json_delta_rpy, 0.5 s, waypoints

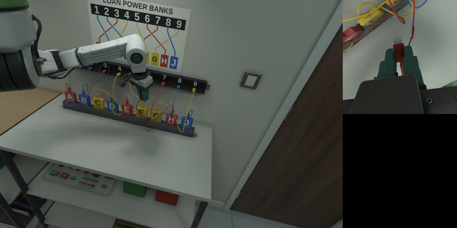R 759 -154 1104, 25 -8 -96, -39 -92 -2, 15. Base. Camera 53 -379 1549, 81 10 -58, 21 -97 13

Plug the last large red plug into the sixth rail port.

{"arm": {"position": {"x": 115.4, "y": 41.4, "z": 5.1}, "rotation": {"roll": -2.1, "pitch": -3.6, "yaw": 21.9}, "grip": 0.00}}
